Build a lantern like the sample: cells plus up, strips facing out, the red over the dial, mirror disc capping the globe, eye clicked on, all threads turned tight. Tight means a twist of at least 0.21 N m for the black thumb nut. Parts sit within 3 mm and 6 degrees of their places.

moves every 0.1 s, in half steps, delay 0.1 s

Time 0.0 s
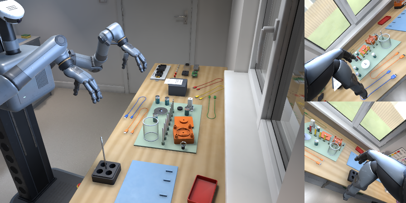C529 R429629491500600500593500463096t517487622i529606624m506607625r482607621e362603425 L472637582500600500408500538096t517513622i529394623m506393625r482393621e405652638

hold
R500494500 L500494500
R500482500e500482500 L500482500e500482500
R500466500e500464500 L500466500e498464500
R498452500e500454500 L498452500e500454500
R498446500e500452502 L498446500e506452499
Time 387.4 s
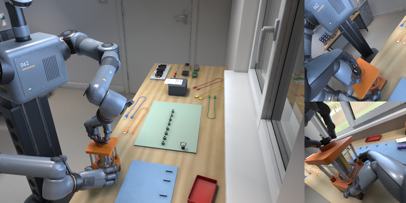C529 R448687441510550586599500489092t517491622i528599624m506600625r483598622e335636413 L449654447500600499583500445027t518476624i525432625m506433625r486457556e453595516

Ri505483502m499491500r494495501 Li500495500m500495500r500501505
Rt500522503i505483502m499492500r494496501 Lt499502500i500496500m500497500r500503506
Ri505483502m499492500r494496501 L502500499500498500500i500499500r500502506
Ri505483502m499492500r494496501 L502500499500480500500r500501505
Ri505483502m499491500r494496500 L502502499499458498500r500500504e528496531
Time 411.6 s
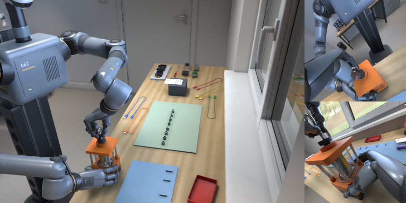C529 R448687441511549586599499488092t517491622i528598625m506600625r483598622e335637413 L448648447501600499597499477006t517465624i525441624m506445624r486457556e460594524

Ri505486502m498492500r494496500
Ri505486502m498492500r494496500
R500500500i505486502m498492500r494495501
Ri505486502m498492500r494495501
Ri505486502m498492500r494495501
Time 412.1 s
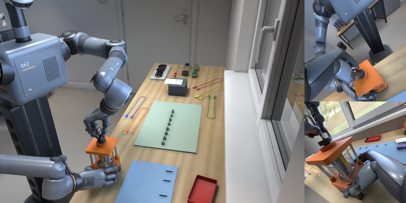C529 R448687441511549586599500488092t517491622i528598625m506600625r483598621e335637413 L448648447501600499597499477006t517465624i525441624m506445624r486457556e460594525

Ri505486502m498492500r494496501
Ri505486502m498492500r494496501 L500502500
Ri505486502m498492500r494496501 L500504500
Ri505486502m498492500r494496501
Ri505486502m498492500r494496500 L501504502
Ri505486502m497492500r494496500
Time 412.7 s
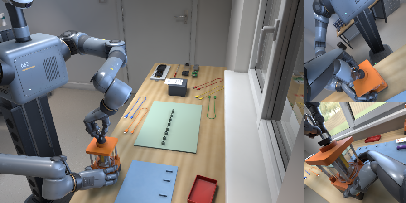C529 R448687441511549586599500488092t517491622i528598625m506600625r483599622e335637413 L448648447501600499597499477006t517465624i525441624m506445624r486457556e460594525

Rt500521503i505486502m497492500r494496500 L502502499
Ri505486502m497492500r494495501 L501500497
Ri505486502m497492500r494495501 L500500500
Ri505486502m497492500r494495501 L500500500
Ri505486502m497492500r494496501 L498498501
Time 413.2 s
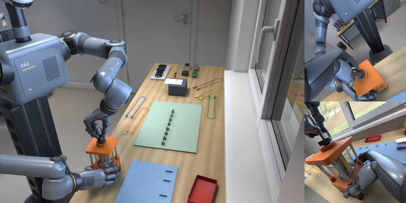C529 R448687441511549586599500488092t517491622i528598625m506600625r483598622e335637413 L448648447501600499597499477006t517465624i525441624m506445624r486457556e460594524

Ri505486502m497492500r494496501
Ri505486502m497492500r494496501 L498502501
Ri505486502m497492500r494496501 L500504500
Ri505486502m497492500r494496500 L500504500
Ri505486502m497492500r494496500 L500504500
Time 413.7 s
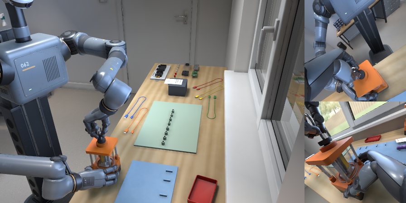C529 R448687441511549586599500488092t517491622i528598625m506600625r483599622e335637413 L448648447501600499597499477006t517465624i525441624m506445624r486457556e460594525

Ri505486502m497492500r494496500 L502504499
Ri505486502m497492500r494495501 L503502501
Ri505486502m497492500r494495501 L502500504
Ri505486502m497492500r494495501 L504500503
Ri505486502m497492500r494496501 L504498500
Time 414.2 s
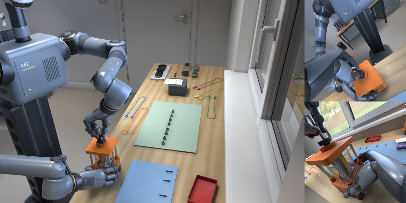C529 R448687441511549586599500488092t517491622i528598625m506600625r483598622e335637413 L448648447501600499597499477006t517465624i525441624m506445624r486457556e460594525

Ri505486502m497492500r494496501
Ri505486502m497492500r494496501 L499500498
Ri505486502m497492500r494496501
Rt501521503i505486502m497492500r494496500 L500504500
Ri505486502m497492500r494496500 L500504500
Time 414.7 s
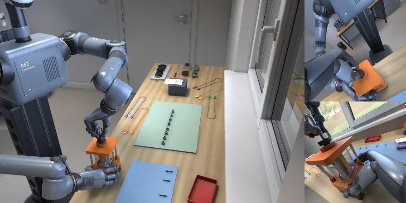C529 R448687441511549586599500488092t517491622i528598625m506600625r483599622e335637413 L449648447501600499597499477006t517465624i525441624m506445624r486457556e460594525

Ri505486502m497492500r494496500 L500504500
Ri505486502m497492500r494495501 L500506500
Ri505486502m497492500r494495501
Ri505486502m497492500r494495501
Ri505486502m497492500r494496501
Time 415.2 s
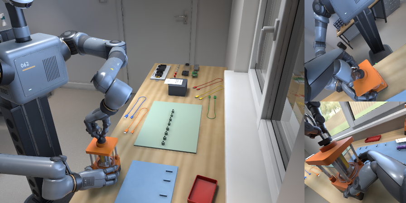C529 R448687441511549586599499488092t517491622i528598625m506600625r483598622e335637413 L449648447501600499597499477006t517465624i525441624m506445624r486457556e460595525

Ri505486502m497492500r494496501 L501504502
Ri505487502m497492500r494496501
Ri505487502m497492500r494496500
Ri505486502m497492500r494496500
Ri505486502m497492500r494496500
Ri505486502m497492500r494495501 L500502500
Ri505486502m497492500r494495501
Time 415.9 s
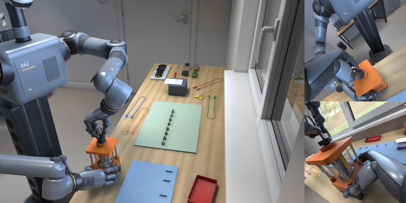C529 R448687441511549586599499488092t517491622i528598625m506600625r483598621e335637413 L449648447501600499597499477006t517465624i525441624m506445624r486457556e460595525

Ri505487502m497492500r494495501 L500504500
Ri505487502m497492500r494495501
Ri505487502m497492500r494496501 L501502502
Ri505486502m497492500r494496501 L502500499
Rt500521503i505486502m497492500r494496501 L501500497
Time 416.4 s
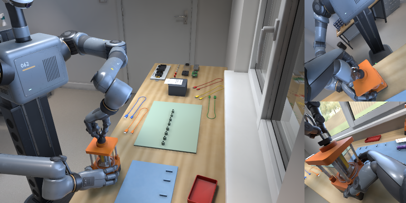C529 R448687441511549586599499488092t517491622i528598625m506600625r483598622e335637413 L449648447501600499597499477006t517465624i525441624m506445624r486457556e460595525

Ri505487502m497492500r494496501 L498498496
Ri505487502m497492500r494496500 L496496497
Ri505487502m497492500r494497500 L496498497
Ri505487502m497492500r494496500 L499502498
Ri505486502m497492500r494495501 L500504500
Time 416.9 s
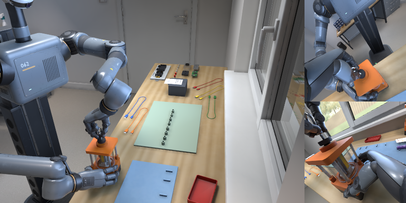C529 R448687441511549586599499488092t517491622i528598625m506600625r483599622e335637413 L448648447501600499597499477006t517465624i525441624m506445624r486457556e459595524

Ri505486502m497492500r494495501 L501504502
Ri505487502m497492500r494495501 L501504502
Ri505487502m497492500r494496501
Ri505487502m497492500r494496501 L503502501
Ri505486502m497492500r494496501 L501500502
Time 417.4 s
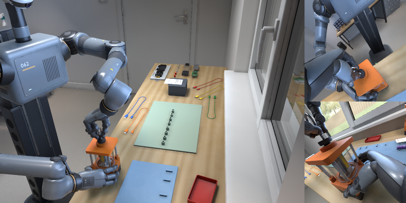C529 R448687441511549586599499488092t517491622i528598625m506600625r483598622e335637413 L448648447501600499597499477006t517465624i525441624m506445624r486457556e459595524

Ri505486502m497492500r494496500 L496500502
Ri505487502m497492500r494496500 L496500502
Ri505487502m497492500r494496500 L498498501
Ri505487502m497492500r494495501 L498498501
Ri505487502m497492500r494495501 L498500501
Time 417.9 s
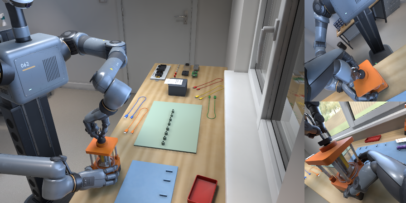C529 R448687441511549586599499488092t517491622i528598625m506600625r483598621e335637413 L448648447501600499597499477006t517465624i525441624m506445624r486457556e460595524

Ri505487502m497492500r494495501 L500504500
Ri505487502m497492500r494496501
Ri505487502m497492500r494496501 L501504502
Ri505487502m497492500r494496501 L500504500
Ri505487502m497492501r494496501 L502502499
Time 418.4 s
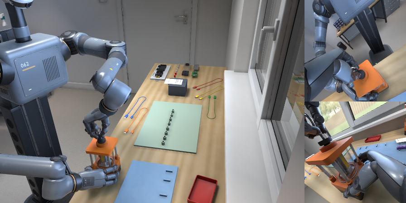C529 R448687441511549586599499488092t517491622i528598625m506600625r483598622e335637413 L448648447501600499597499477006t517465624i525441624m506445624r486457556e460595525

Ri505487502m497492501r494496500 L502500504
Ri505487502m497492500r494496500
Rt500522503i505486502m497491500r494496500 L502500504
Rt500529505i504480501m498485500r494495501 L501498502
Ri504480501m498486500r494495501 L499500503
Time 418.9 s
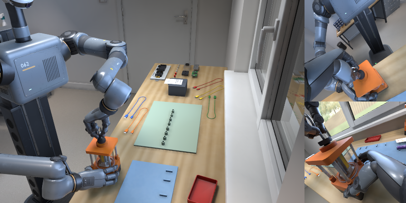C529 R448687441511549586599499488092t517490622i528598625m506599625r483598621e335637413 L448648448501600499597499477006t517465624i525441624m506445624r486457556e460595525

Ri504481501m498486500r494495501 L498502501
Rt499530504i504485500m498486499r494495501
Ri504486500m498485499r494495501 L500504500
Ri505487501m498485499r494495501 L502504499
Rt499529504i505488501m498485500r494495501
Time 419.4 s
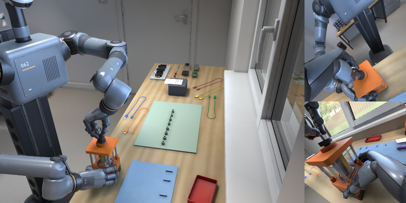C529 R448687441510549586599500489089t517490623i528592624m506599625r483599622e335637413 L448648448501600499597499477006t517465624i525441624m506445624r486457556e460595525

Rt499530504i505488501m498485500r494495501 L500504500t502487496i499510497
Ri505487501m498485500r494495501 L498504501
Ri505487501m498485500r494495501
Rt499529504i505487501m498485500r494495501
Ri505487501m498485500r494495501
Ri505487501m498485500r494495501 L502502499
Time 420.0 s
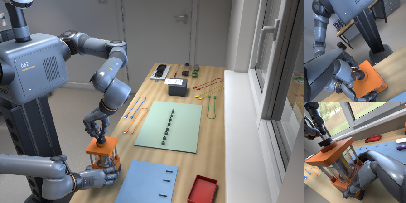C529 R448687441510549586599500489089t517490623i528592624m506599625r483599622e335637413 L448648448501600499597499477006t517465624i525441624m506445624r486457556e460595525

Rt498530504i505487501m498485500r494495501 L504500500
Ri505487501m497485500r494495501 L504500500
Ri505487501m497485500r494495501 L504500500
Rt498529504i505487501m497485499r494495501 L504496500
Ri505487501m497485499r494495501 L504498498
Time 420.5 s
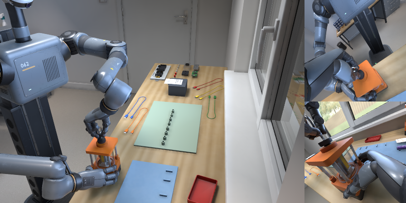C529 R448687441510549586599500488089t517490623i528592624m506599625r483599622e335637413 L448648448501600499597499477006t517465624i525441624m506445624r486457556e460595525

Ri505487501m497485500r494495501 L504502498
Ri505487501m497485500r493496500 L502504499
Ri505487501m497485500r493496500 L500504500
Ri505487501m497485500r493495501 L500504500
Ri505487501m497485500r494494501 L500506500
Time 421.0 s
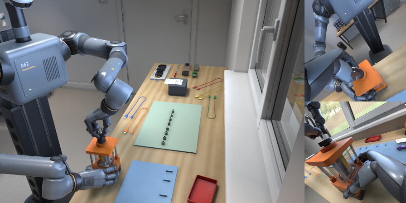C529 R448687441510549586599500488089t517490623i528592624m506599625r483599622e335637413 L449648448501600499597499477006t517465624i525441624m506445624r486457556e460595525

Ri505487501m497485500r494494501 L498504501
Ri505487501m497485500r493495501 L499502498
Ri505487501m497485499r493495501 L502500499
Ri505487501m497485499r493495501
Ri505487501m497485500r493495501 L502502499
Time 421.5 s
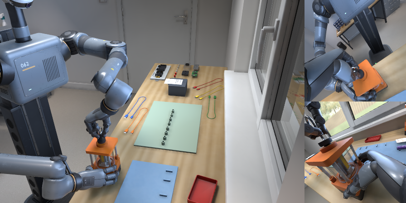C529 R448687441510549586599500488089t517490623i528592624m506599625r483599622e335637413 L449648448501600499597499477006t517466624i525442624m506445624r486457556e460595525

Ri505487501m497485500r493495501 L502504499
Ri505487501m497485500r493495501
Ri505487501m497485500r493495501 L501504502
Ri505487501m497485500r493495500
Ri505487501m497485499r493496500 L500504500
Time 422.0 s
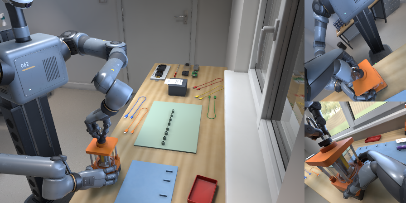C529 R448687441510549586599500488089t517490623i528592624m506599625r483599622e335637413 L449649448501600499597499477006t517466624i525442624m506445624r486457556e460596525

Ri505487501m497485499r493495501 L500504500
Ri505487501m497485500r494494501 L500504500
Ri505487501m497485500r494494501 L501504502
Ri505487501m497485500r493495501 L501504502
Ri505487501m497485500r493495501
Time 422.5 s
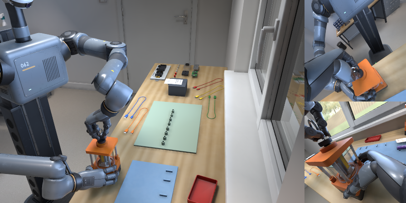C529 R448687441510549586599500488089t517490623i528592624m506599625r483598622e335637413 L449650447501600499597499477006t517466624i525442624m506445624r486457556e460596525

Ri505487501m497485500r493495501 L502504499
Ri505487501m497485500r493495501
Ri505487501m497485500r493495501 L500504500
Ri505487501m497485499r493495501
Ri505487501m497485499r493495501
Ri505487501m497485500r493495500
Ri505487501m497485500r493495500 Lt501486496m500503499
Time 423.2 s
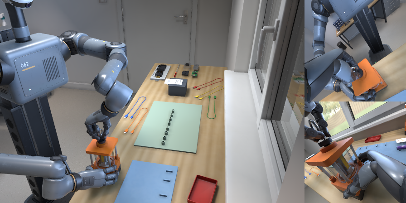C529 R448687441510549586599500488089t517490623i528592624m506599625r483599622e335637413 L449650447501600499597499477006t517466624i525442624m506445624r486457556e460597525

Ri505487501m497485500r493495501
Ri505487501m497485500r494494501
Ri505487501m497485500r494494501
Ri505487501m497485500r493495501
Ri505487501m497485499r493495501
Ri505487501m497485499r493495501 L502502499
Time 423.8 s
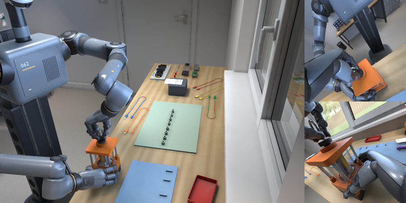C529 R448687441510549586599500488089t517490623i528592624m506599625r483598622e335637413 L449650447501600499597499477006t516466624i525442624m506445624r486457556e460597525

Ri505487501m497485500r493495501
Ri505487501m497485500r493495501
R500500500500500500500i505487501m497485500r493495501 L500500500
Ri505487501m497485500r493495501
Ri505487501m497485500r493495501
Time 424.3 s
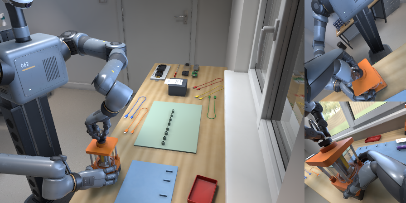C529 R448687441510549586599500488089t517490623i528592624m506599625r483599622e335636413 L449650447501600499597499477006t516465624i525442624m506445624r486457556e460597525

Ri505487501m497485499r493495501
Ri505487501m497485499r493495500
Ri505487501m497485500r493495500 Lt502493498i500505498m500502499
Ri505487501m497485500r493495501 Lt501500500i500501500m500501500
Ri505487501m497485500r493494501 Lt500501500i500499500m500499500
Ri505487501m497485500r493494501 Lt500501500i500498500m500498500
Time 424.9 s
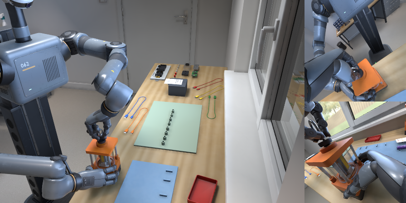C529 R448687441510549586599500488089t517490623i528592624m506599625r483599622e335636413 L449650447501600499597499477008t516467624i525441625m506444625r486457556e460596525

Ri505487501m497485500r493495501 Lt500502500i500498500m500497500
Ri505487501m497485500r493495501 Lt500502500i500497500m500497500
Rt499529504i505487501m497485499r493495501 Lt500505500i501493500m500491500r500502504
Ri505487501m497485499r493495501 Li500495500r500503506
Ri505487501m497485500r493495501 Lt500502500i500498500m500495500r500502507
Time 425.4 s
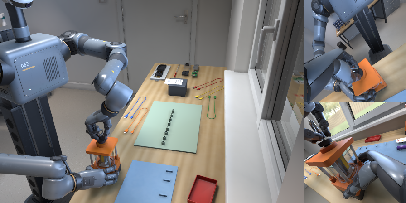C529 R448687441510549586599500488089t517490623i528592624m506599625r483599622e335636413 L449650447501600499597499477018t516471624i525435625m506438625r487458558e460597525

Ri505487501m497485500r493495501 Lr500501506
Ri505487501m497485500r493495501 Lr500500504
Ri505487501m497485500r493495501
Ri505487501m497485500r493495500 Lr500500501
Rt500529504i505487501m497485499r493495500 Lr500500501
Ri505487501m497485499r493495501
Ri505487501m496485500r493494501 L500494500
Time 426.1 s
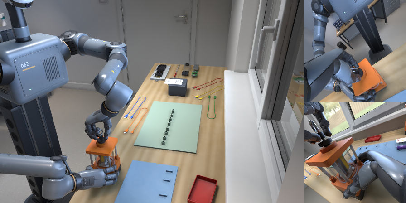C529 R448687441510549586599500488089t517490623i528592624m506599625r483599621e335636413 L449650447501600499597499477021t516472624i525435625m506435625r487460566e460597525

Ri505487501m496485500r493494501 L500484500
Ri505487501m496485500r493495501 L502470499
Ri505487501m496485500r493495501 L502458499501500502500
Ri505487501m496485500r493495501 L500456500t501493499i500505500m500505500
Ri505487501m496485500r493495501 L500464500
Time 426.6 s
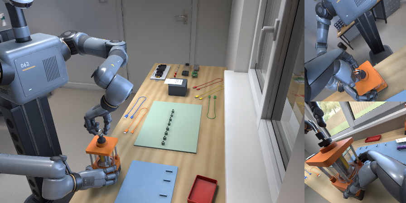C529 R448687441510549586599500488089t517490623i528592624m506599625r483599622e335636413 L449643447500600499597500477020t516472624i525435625m506435625r487460567e460594525

Ri505487501m496485500r493495501 L500478500502500499500i500505500m500505500
Ri505487501m496485500r493495501 L500490500t500496500i500505500m500505500
Ri505487501m496485500r493495501 Li500505500m500505500
Ri505487501m496485499r493495501 Lt500497500i499505500m500505500
Ri505487501m496485499r493495500 Lt500496500i499506500m500505500
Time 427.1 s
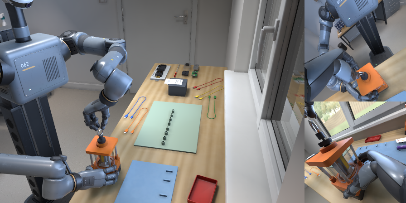C529 R448687441510549586599500488089t517490623i528592624m506599625r483599622e335636413 L449639447500600500597500477004t517464623i524443625m506443625r487460567e460592524

Ri505487501m496485500r493495500 Lt500496500m500505500
Ri505487501m496485500r493495500 Lt500496500
Ri505487501m496485500r493494501 L500504500t500498499i500503499m500502499
Ri505487501m496485500r494494501 L500508500t501488496i499508497m500506497r500500498
Ri505487501m496485500r494494501 L500510500t503477490i499513494m500511494r500500497
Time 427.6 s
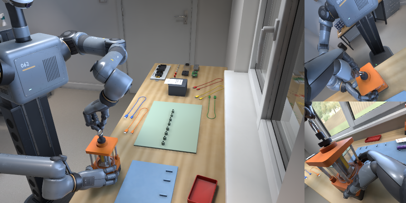C529 R448687441510549586599500489089t517490623i528592624m506599625r483599621e335636413 L449639447500600500597500477000t517460623i524448625m506449624r487460567e460592524

Ri505487501m496485500r493494501 L500512500t502484494i499509496m500507496
Ri505487501m496485500r493494501 L500512500t501493498i500505498m500502499r500500497
Ri505487501m496485500r493494501 L500514500t501497499i500503500m500501500r500500497
Ri505487501m496485499r493494501 L500518500t501497499m500500501
Ri505487501m496485499r493494501 L503524501r500499499e502506499
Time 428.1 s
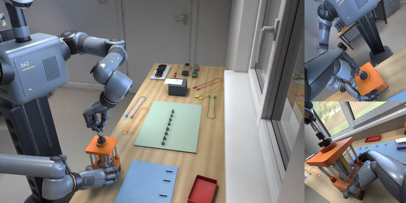C529 R448687441510549586599500488089t517490623i528592624m506599625r483599622e335636413 L449641447500600500597500477000t517458623i524451624m506452623r487460562e460593524

Ri505487501m496485500r493494501 L503528501e502506499
R502502499500500500500i505487501m496485500r493494501 L502500499i500502499r500500501e501502497
Ri505487501m496484500r493494501 L504500498m500500501
Ri505487501m496485500r493494501 Li500501499r500500502
Ri505487501m496485500r493494501 Lt501493498m500501499r500500501
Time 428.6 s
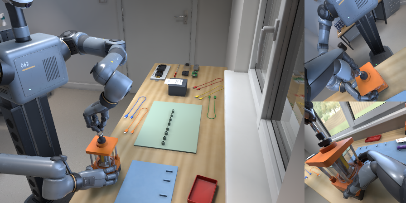C529 R448687441510549587599500489089t517490623i528592624m506599625r483598622e335636413 L449641447500600500597500477000t517459623i524451624m506451624r487459562e459593524

Ri505487501m496485500r493494501 Lt501492498i500503499m500502499
Ri505487501m496485500r493494501 Lt502491497i500504498r500500499
Ri505487501m496485500r493495501 Lm500502499
Ri505487501m496485500r493495501 L501500502t501497498i500499499m500498499r500500501
Ri505487501m496485500r493495501 L501496502t500505500i501492501m500492501r500500503
Ri505487501m496485500r493495501 Lt500510501i501490501m500488501r500501504
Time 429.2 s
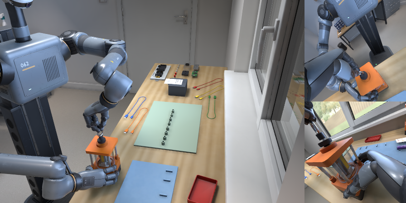C529 R448687441510549587599500489089t517490623i528592624m506599625r483599622e335636413 L449641447500600500597500477000t517458623i524449624m506451623r487459562e459593524

Ri505487501m496485500r493495501 Li501490500
Ri505487501m496485500r493495501 Lt500507501i500495500m500492501
Ri505487501m496485500r493495501 Lm500497500r500500501
Ri505487501m496485500r493495501 Lm500499500
Ri505487501m496485500r493495501
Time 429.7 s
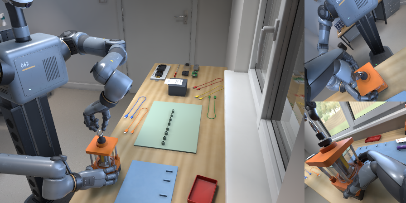C529 R448687441510549586599500489089t517490623i528592624m506599625r483599622e335636413 L449640447500600500597500477013t517468624i525438625m506438624r487460567e460593524

Ri505487501m496485500r493495501 L502502499
Ri505487501m496485500r493495500 L502512499
Ri505487501m496485500r493495500 L500518500
Ri505487501m496485500r493495501 L500512500
Ri505487501m496485500r494494501 L500504500
Ri505487501m496485500r494494501 Lt500499500i500501500
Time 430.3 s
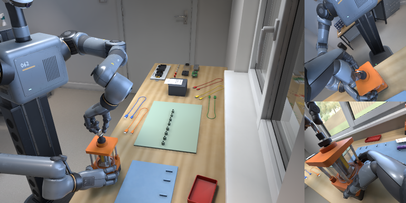C529 R448687441510549586599500489089t517490623i528592624m506599625r483599622e335636413 L449643447500600500597500477013t517468624i525438625m506438624r487460567e460594524

Ri505487501m496485500r493495501 Lt500494500i499505500m500505500
Ri505487501m496485500r494495501
Ri505487501m496485500r494495501 Lt500494500i499506500m500502500
Ri505487501m496485500r493495501 Lt500495500i499506500m500499500
Ri505487501m496485500r493495501 Lt500498499i500502499m500502499
Ri505487501m496485499r493495501 Lt501495498i500502498m500505498r500500499
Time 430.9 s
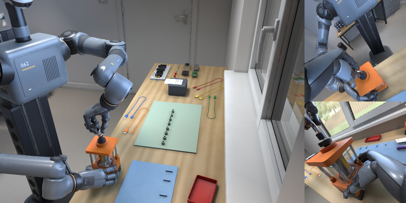C529 R448687441510549586599500489089t517490623i528592624m506599625r483599622e335636413 L449643447500600500597500477004t517463624i524445625m506440625r487460567e460594524

Ri505487501m496485499r493495501 Lt501492497i500503498m500507498r500500497
Ri505487501m496485500r493495501 Lt501493498m500505498
Ri505487501m496485500r493495501 L502498499r500500497
Ri505487501m496485500r493495500 L502496499t501493498m500505498r500500497
Ri505487501m496485500r493495500 L502496499r500500497
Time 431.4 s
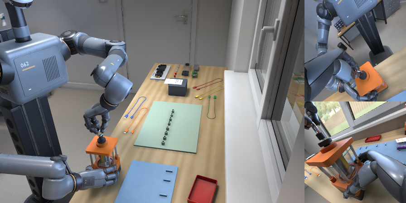C529 R448687441510549586599500489089t517490623i528592624m506599625r483599622e335636413 L449643447500600500597500477002t516461623i524445624m506441625r487460564e460594524

Ri505487501m496485500r493495500 Lt501492497i500504498r500500497
Ri505487501m496485500r494494501 Lt502491497m500506497r500500497
Rt499529504i505487501m496485500r494494501 Li500505498m500507497
Ri505487501m496485500r494494501 Lr500499498
Ri505487501m496485500r494494501 Lr500499498
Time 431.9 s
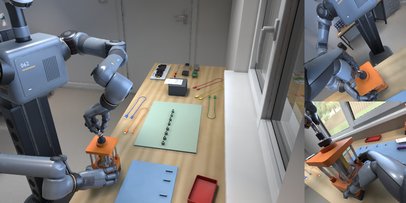C529 R448687441510549587599500489089t517490623i528592624m506599625r483598622e335636413 L449642447500600500597500477001t517461623i524445624m506441624r487459558e459594524

Ri505487501m496485500r494494501 Lm500506498
Ri505487501m496485500r494494501 Lt501496499i500502499m500503499r500501500
Ri505487501m496485500r494494501 Lt500501500i500499500m500499500r500501501
Ri505487501m496485500r494494501
Ri505487501m496485500r494494501 Lt500502500i500498500m500498500
Ri505487501m496485500r494494501 Lt500502500i500498500m500498500
Ri505487501m496485500r494494501 L500500500t500504500i500497500m500497500
Ri505487501m496485500r494494501 Lt500507500i501494500m500495500r500500504
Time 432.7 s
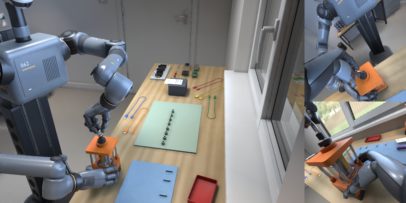C529 R448687441510549587599500489089t517490623i528592624m506599625r483598622e335636413 L449642447500600500597500477006t517463623i524442624m506438625r487460558e459594524

Ri505487501m496485500r494494501 Lm500497499r500500505
Ri505487501m496485500r494495501 Li500496500m500499499r500500506
Ri505487501m496485500r494495501 Lt500502500m500501500r500500504
Ri505487501m496485500r494495501 Lr500500503
Ri505487501m496485500r494495501
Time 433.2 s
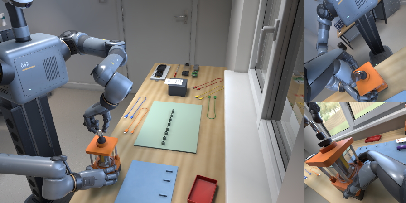C529 R448687441510549587599500489089t517490623i528592624m506599625r483598622e335636413 L449642447500600500597500477017t517469623i525437624m506435624r487460565e460594524

Ri505487501m496485499r494495501
Ri505487501m496485499r494495501
Rt499527504i504487501m497485500r495495501
Rt499513503i502494501m498493500r498498500
Rt500499500i500501500m500501500r500501500
hold
Rt500499499i500502500m500502500r500502500
Rt500498499i500502500m500502500r500502500
Rt500497498i500504500m500503500r500504500
Rt500490495i501511500m500510497r499510497
